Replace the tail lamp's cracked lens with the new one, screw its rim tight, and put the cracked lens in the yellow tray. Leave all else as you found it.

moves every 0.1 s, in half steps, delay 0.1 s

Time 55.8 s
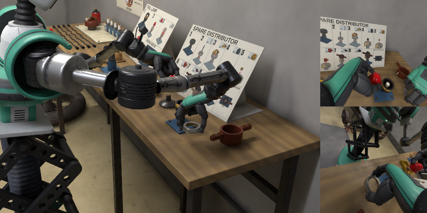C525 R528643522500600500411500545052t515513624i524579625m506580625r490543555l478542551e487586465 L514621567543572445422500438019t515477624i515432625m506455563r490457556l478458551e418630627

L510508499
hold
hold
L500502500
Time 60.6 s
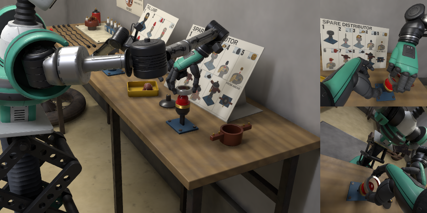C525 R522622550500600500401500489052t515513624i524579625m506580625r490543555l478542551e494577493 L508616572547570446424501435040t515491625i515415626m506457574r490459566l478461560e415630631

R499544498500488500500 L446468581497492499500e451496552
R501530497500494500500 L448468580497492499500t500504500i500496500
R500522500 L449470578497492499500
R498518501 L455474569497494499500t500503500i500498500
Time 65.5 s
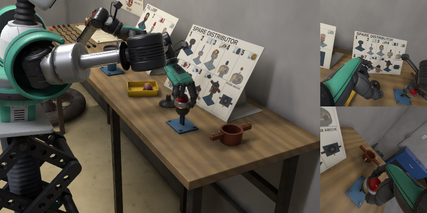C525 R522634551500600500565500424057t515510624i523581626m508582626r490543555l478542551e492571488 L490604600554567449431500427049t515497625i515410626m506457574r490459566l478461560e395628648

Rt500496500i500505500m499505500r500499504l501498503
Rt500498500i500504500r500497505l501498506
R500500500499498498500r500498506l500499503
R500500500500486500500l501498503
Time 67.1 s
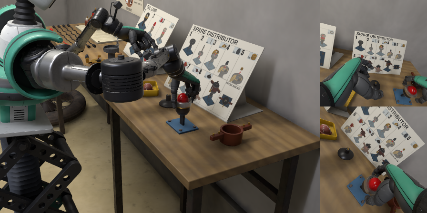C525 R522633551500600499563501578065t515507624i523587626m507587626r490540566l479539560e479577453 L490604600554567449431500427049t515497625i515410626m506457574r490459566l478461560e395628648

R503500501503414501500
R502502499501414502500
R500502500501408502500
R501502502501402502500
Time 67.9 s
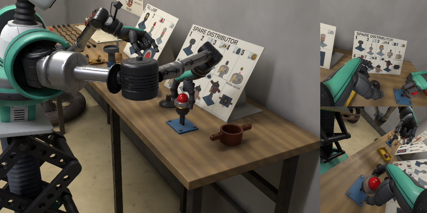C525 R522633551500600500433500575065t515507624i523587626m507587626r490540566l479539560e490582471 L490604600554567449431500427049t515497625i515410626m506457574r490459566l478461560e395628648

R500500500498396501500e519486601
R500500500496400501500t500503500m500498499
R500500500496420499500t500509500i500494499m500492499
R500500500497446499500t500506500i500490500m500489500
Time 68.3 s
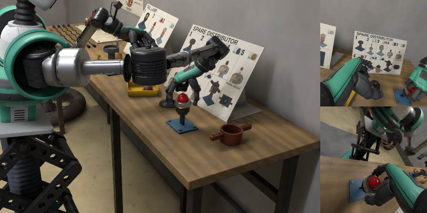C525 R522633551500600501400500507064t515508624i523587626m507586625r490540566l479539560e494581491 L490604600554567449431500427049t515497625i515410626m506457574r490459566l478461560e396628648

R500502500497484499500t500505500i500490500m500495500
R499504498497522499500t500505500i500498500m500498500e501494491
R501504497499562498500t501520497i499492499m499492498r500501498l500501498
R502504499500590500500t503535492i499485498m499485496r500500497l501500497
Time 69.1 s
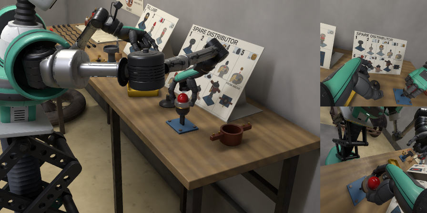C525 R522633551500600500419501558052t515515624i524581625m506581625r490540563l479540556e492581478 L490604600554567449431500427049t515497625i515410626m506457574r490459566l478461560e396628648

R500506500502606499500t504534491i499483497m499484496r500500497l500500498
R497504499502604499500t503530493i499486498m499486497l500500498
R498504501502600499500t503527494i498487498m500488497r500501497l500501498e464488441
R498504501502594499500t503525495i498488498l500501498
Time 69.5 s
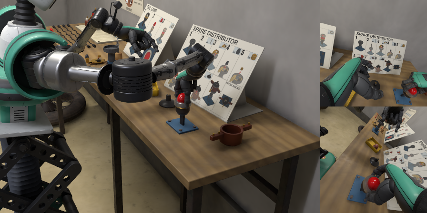C525 R522633551500600499482501598052t515514624i524581625m506580625r490540559l479540553e484580459 L490604600554567449431500427049t515497625i515410626m506457574r490459566l478461560e395628648

R498504501502590499500t503524496i499489499m500489498
R496504501502588499500t502523496r500501499l500501499
R497504503502588499500t502524496
R497504503502590499500t503526495i499487499m500488497r500502499
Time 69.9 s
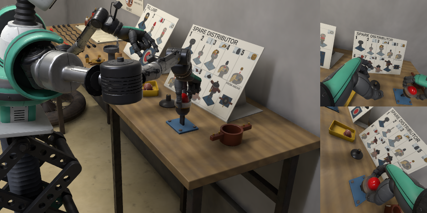C525 R522633551500600499548501588052t515514624i524581625m506580625r490541557l478541551e479577452 L490604600554567449431500427049t515497625i515410626m506457574r490459566l478461560e396628648

R499504503499594498500t504529494i498486498m500487497
R499504503499598498500t505530493i498485498m500486496r499501499
R499502503501602497500t505531493m500485496
R501502504501604497500
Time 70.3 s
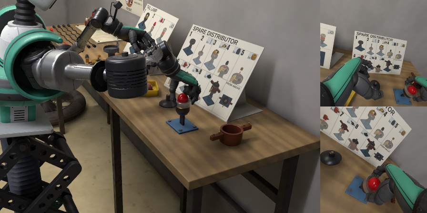C525 R522633551499600500593501537052t514514624i523581625m506580625r490543556l478542551e483575458 L490604600554567449431500427049t515497625i515410626m506457574r490459566l478461560e396628648

R501502504499604498500e538474599
R503502503499604498500
R503502503499600496500t503523496i499489499m500489498e524484596
R503502501499580496500t501508500i500496500m500497500
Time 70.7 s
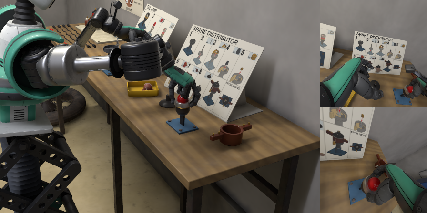C525 R522633551499600501592501462052t515513624i523580625m506580625r490543556l478542551e490572476 L490604600554567449431500427049t515497625i515410626m506457574r490459566l478461560e395627648

R503500501499554498500t500499500i500501500m500501500e507494550
R503500501499530498500t501499500i500501500
R503502501t502499500i500502500m500502500
Rt502499500i500503500m500502500
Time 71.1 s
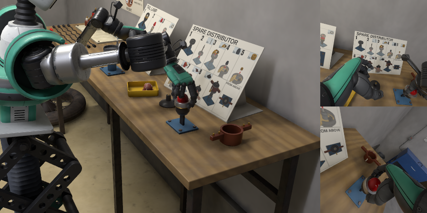C525 R522633551500600500568500427056t513511624i524582626m506582625r490543556l478542551e492571487 L490604600554567449431500427049t515497625i515410626m506457574r490459566l478461560e396628648

R500502500500500500500t501494500i500506500m500505500r500499501l500499501
Rt501495500i500504500r500499502
R500502500500498500500t501497500i500501500r500498506l501498505
R499502498500484500500t501500500r500499504l501499504
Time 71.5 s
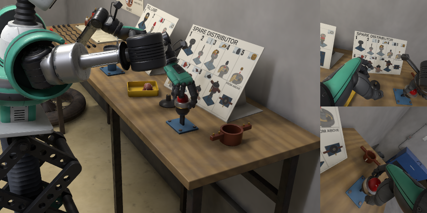C525 R522633551500600500567500426066t515506624i524587626m506586625r490542557l478541552e492571488 L490604600554567449431500427049t515497625i515410626m506457574r490459566l478461560e396628648

R499502498500464500500t500501500l501498504e494490470
R499502498500436500500r500500502l501499503
R500502500499412503500
R497502499499400503500r500500502e473506408
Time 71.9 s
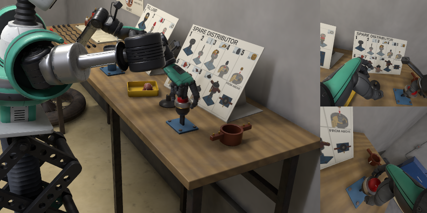C525 R522633551500600500585500447066t515506624i524586626m506587625r490541562l479538557e491570481 L490604601554567449431500427049t515497625i515410626m506457574r490459566l478461560e396628648

R497502499501396502500r500500502l500500501
R498502501503396501500r500500502
R498502501502398499500r500500502l500501501e463522420
R500502500502402499500r500500502
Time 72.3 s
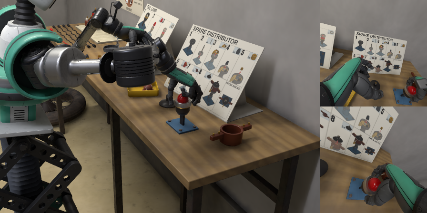C525 R522633551499600499598501521065t515506624i524586626m506587625r490540564l479538559e485573462 L490604600554567449431500427049t515497625i515410626m506457574r490459566l478461560e395628648

R500502500503406501500
R499504498501410502500
R502502499503412501500
R503502501503414501500
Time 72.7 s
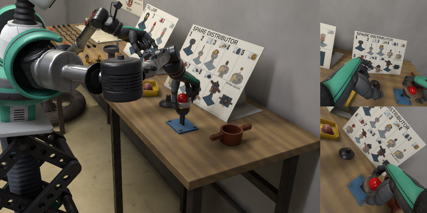C525 R522634551500600498560501580065t515506624i524586626m506587625r490540566l479539559e479577453 L490604600554567449431500427049t515497625i515410626m506457574r490459566l478461560e395628648

R502500499501416502500
R502502499501414502500
R501502502501408502500
R501502502501400502500
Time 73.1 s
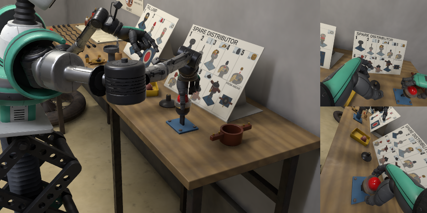C525 R522633551501600499500501600065t515507624i524586626m506587625r490540566l479539559e482579456 L490604600554567449431500427049t515497625i515410626m506457574r490459566l478461560e395628648

R501502502499398503500
R500502500499398503500e541504591
R500502500499396503500
R500500500498396501500e528496601
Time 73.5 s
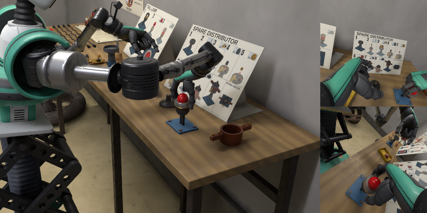C525 R522633551500600500432500573065t515507624i524586626m506587625r490540566l479539559e490582472 L490604600554567449431500427049t515497625i515410626m506457574r490459566l478461560e395628648

R501500502498398501500e516484598
R500500500496402499500t500503500i500498500m500497500
R500500500496422499500t500509500i500492500m500492500
R500500500496450499500t500502500i500500499m500499500
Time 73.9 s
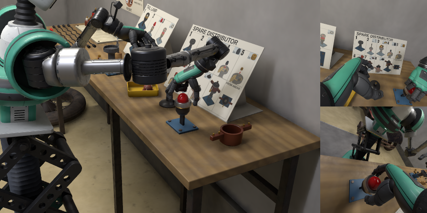C525 R522633551500600501400500506064t515507624i524586626m506586625r490540566l479539559e494580492 L490604600554567449431500427049t515497625i515410626m506457574r490459566l478461560e396628648

R501502497497488499500t500510499i500496499m500496499r500500499l500500499
R501502497499526498500t501522497i499489499m500490498r500500497l500500497
R499504498500564500500t503535492i499482499m499483496l501500497e498498454
R499504498500590500500t504535491i498481498m499482496r500500497
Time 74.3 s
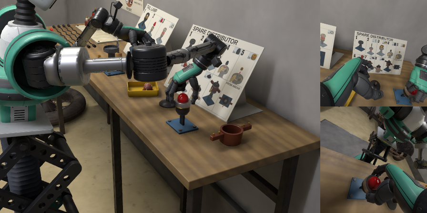C525 R522633551500600500400500494054t514514624i524583625m506582625r490540565l478539558e494581494 L490604601554567449431500427049t515497625i515410626m506457574r490459566l478461560e396628648

R499504498500600500500t504538489i498478497m500479495r500500497l501501498
R498504501502602499500l501501498e478496402
R498506501502604499500t504537489i498479496m500481495r500500497l500500498
R499506498502604499500t504534491i498482497m499483496l500500498
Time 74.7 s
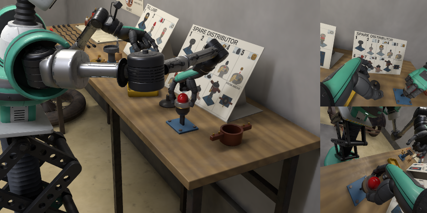C525 R522633551500600499420500560052t515515624i525581625m506581625r490540561l479540555e491581477 L490604600554567449431500427049t515497625i515410626m506457574r490459566l478461560e396628648

R500506500501604497500t503530493i498484498m499485497r500501497l500500498e461494414
R498506501501602497500t503527494i498486498m500487497l500501498
R498504501502596499500t502525495i498487498m500488497r500501498
R498504501502592499500t502522496i498489499m500490498r500501498l500501499e469486454
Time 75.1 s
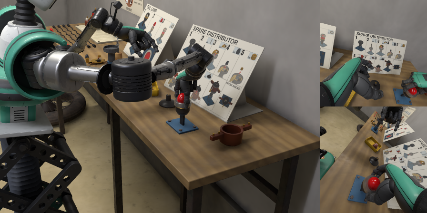C525 R522633551500600499485501599052t515514624i525581625m506580625r490541558l479540552e484579459 L490604600554567449431500427049t515497625i515410626m506457574r490459566l478461560e396628648

R498504501501590497500l500501499
R498504501501586497500r500501499
R498504501501586497500t502526495i498487498m501488497r500501499
R499504503499592498500t503529494i498485498m501487497
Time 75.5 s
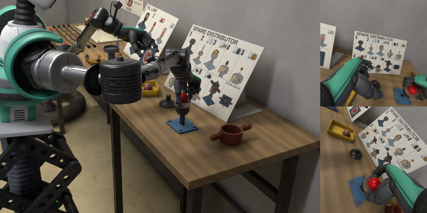C525 R522633551500600500550500587052t515514624i524581625m506580625r490542556l478542551e479577452 L490604600554567449431500427049t515497625i515410626m506457574r490459566l478461560e395628648

R499504503499598498500t503531493i498484498m500485497
R501504502499600498500
R501502502499602498500
R503502501499604498500
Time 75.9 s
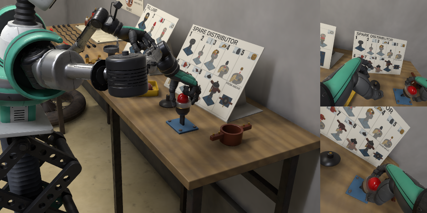C525 R522633551499600500594501533052t514514624i524581625m506580625r490543556l478542551e483575459 L490604600554567449431500427049t515497625i515410626m506457574r490459566l478461560e395628648

R503502501499604498500t504529494m500486497e536478595
R503502501497604499500e529476600
R502502499497596497500t502519497i499491499m501491498
R503502501497574497500t500505500i500498500m500498500e514496567
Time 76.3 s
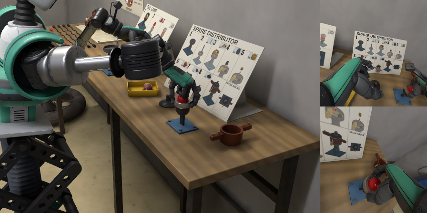C525 R522634551499600501591501458052t515513624i524580625m505580626r490543556l478542551e490571478 L490604600554567449431500427049t515497625i515410626m506457574r490459566l478461560e396628648

R502502499497548499500t499500500i500501500m500501500e505488545
R502502499498524501500t501499500i500502500m500501500
Rt501499500i500502500m500502500
Rt501499500i500503500m500503500
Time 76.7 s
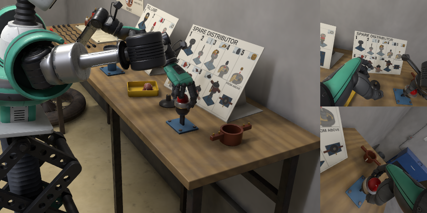C525 R522634551500600500568501426056t513511624i524582625m506581626r490543556l478542551e492570488 L490605600554567449431500427049t515497625i515410626m506457574r490459566l478461560e396628648

Rt502494500i500506500m500506500r500499502l500499501
Ri500504500m500504500r500497503l501497503
Rt501497500i500501500r500498506l500499504
R500502500500496500500t500501500m501500500r500499504l500499503
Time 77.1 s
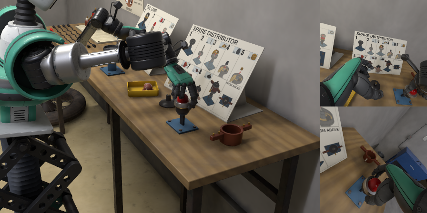C525 R522634551500600500567500426066t515506624i524587625m506586626r490541558l478540552e492570488 L490604600554567449431500427049t515497625i515410626m506457574r490459566l478461560e396628648

R500502500500480500500l500501504
R499500498500458500500r500500502
R497502499500430500500l500500503e487492441
R497502499500408500500r500500502
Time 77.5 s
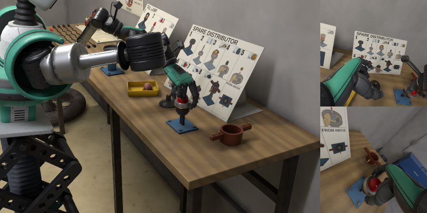C525 R522634551500600500578500438065t515506624i524586625m507587626r490540562l478540557e491570484 L490604601554567449431500427049t515497625i515410626m506457574r490459566l478461560e396628648

R497502499501400502500r500500502
R497504499501398502500r500500502l501500501e465516408
R498502501500396500500r500500502
R498502501500398500500l501499501
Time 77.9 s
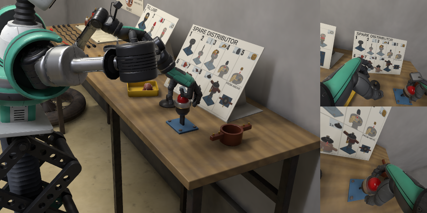C525 R522634551499600500600501505065t515507624i524586625m507587626r490540565l478540559e486571466 L490604600554567449431500427049t515497625i515410626m506457574r490459566l478461560e395628648

R500502500503402501500
R501502497503406501500e476516456
R501500497503410501500
R502500499503414501500
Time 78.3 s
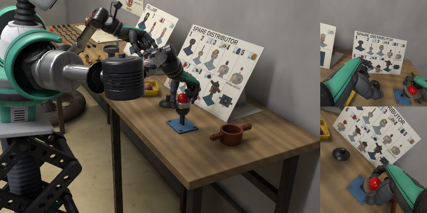C525 R522634551500600499570501571065t515507624i524586625m507587626r490540566l479539560e480576453 L490604600554567449431500427049t515497625i515410626m506457574r490459566l478461560e396628648

R503504501501416502500
R503504501501414502500
R501502502501412502500
R500502500501406502500
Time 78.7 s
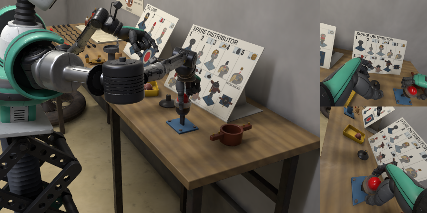C525 R522634551500600499513501599065t515507624i524586625m507587626r490540566l479539560e481578455 L490604600554567449431500427049t515497625i515410626m506457574r490459566l478461560e396628648

R500502500501400502500
R501502502499398503500
R501502502499398503500
R500500500499396503500e533502599
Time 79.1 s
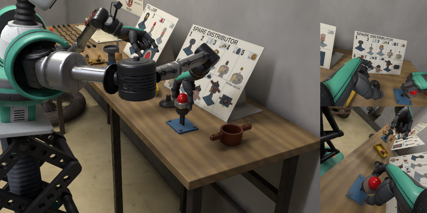C525 R522634551501600500444500583065t515507624i524586625m507587626r490540566l479539560e488581468 L490604600554567449431500427049t515497625i515410626m506457574r490459566l478461560e396628648

R498500501498396501500e526490601
R500500500496398499500
R500500500496404499500t500504500i500496500m500496500e508486586
R500502500496426501500t500510500i500491500m500490500
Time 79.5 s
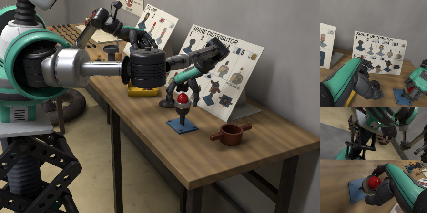C525 R522633551500600501402500520065t515507624i524586625m507587626r490540566l479539560e494581488 L490604600554567449431500427049t515497625i515410626m506457574r490459566l478461560e396628648

R500500500498458501500t500506500i500498500m500497499
R501502497497498499500t501517498i499493499m500492498r500501498l500500498
R501502497497534499500t502529494i499486498m499486496r500500497l500500497
R499504498499568498500t503536490i498481497m499482495l501500497
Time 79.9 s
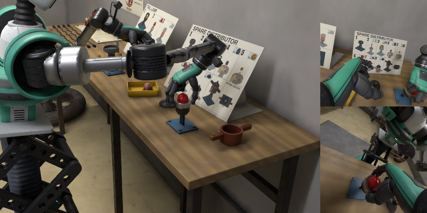C525 R522634551500600500401500487055t515513624i524582625m506582625r490540565l479539559e494580496 L490604601554567449431500427049t515497625i515410626m506457574r490459566l478461560e395628648

R499504498501592497500t504535491r500500497l501501497e492498420
R499504498502602499500t504537489i498478496m500479494r500500497
R499504498502604499500t504536490i498479497m500479495l500500498e478496404
R500504500502606499500t504534491i498481497m500481496r500500497l500500498
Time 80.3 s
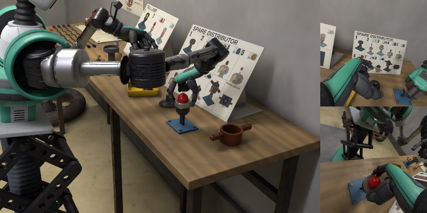C525 R522634551500600500412501547052t514515624i524581625m506581625r491540561l479540555e492581481 L490604600554567449431500427049t515497625i515410626m506457574r490459566l478461560e396628648

R498504501502606499500t503531492i498483497m500483496l500500498
R499504498502604499500t502528494i498485498m500485497r499501497l500501498e459490415
R500504500502600499500t502525495i498487499m500487498l500501498
R498504501502594499500t502523496i498488499m500488498
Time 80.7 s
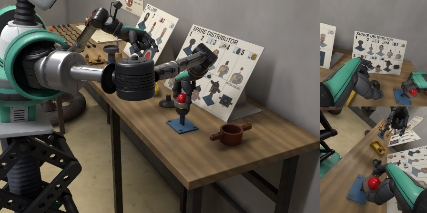C525 R522633551500600499470501595052t515514624i524580625m506581625r490540558l479540553e485579462 L490604600554567449431500427049t515497625i515410626m506457574r490459566l478461560e396628648

R498504501501588497500t502522496m500489498r500501499l500501499
R498504501501586497500i498489499
R498504501502586499500t503524496i498488499m500488498r500501499l500501499e491484486
R498504501500588500500t503527495i498486498m500486497r500502499
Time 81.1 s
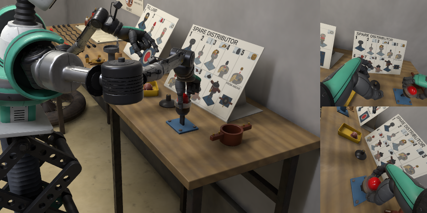C525 R522634551500600500537500593052t515514624i524581625m506581625r490541557l478541551e479578453 L490604600554567449431500427049t515497625i515410626m506457574r490459566l478461560e395628648

R498504501500592500500t503529494i499485498m500485497e513496519 Le504498499
R501504502499596498500t503530493m500485496
R501502502499600498500
R501502502497604499500i498485498
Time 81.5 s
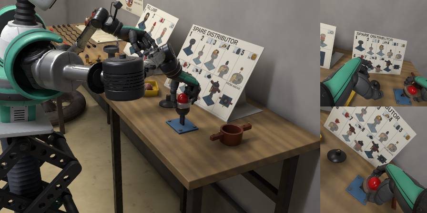C525 R522634551499600501587500549052t514514624i524580625m506580626r490543556l478542551e481576456 L490604600554567449431500427049t515497625i515410626m506457574r490459566l478461560e396628648

R503502501497604499500t504529494e541476590
R503502501497604499500e535470598
R502502499497604499500t504528494i498486498m500487497
R502500499497594499500t502517497i499492499m500492498e521490588
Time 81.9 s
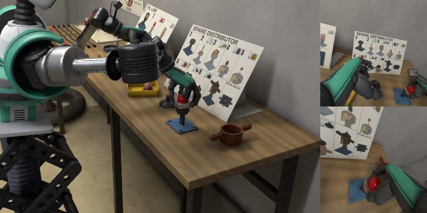C525 R522634551499600501597501474052t514513624i524580625m506580625r490543556l478542551e489572473 L490604600554567449431500427049t515497625i515410626m506457574r490459566l478461560e395628648

R502500499497572499500t500503500i500499500m500499500
R502500499497546499500t500499500i500501500m500501500
R500500500498522501500i500502500m500502500
R500502500498506501500t501500500i500503500m500502500
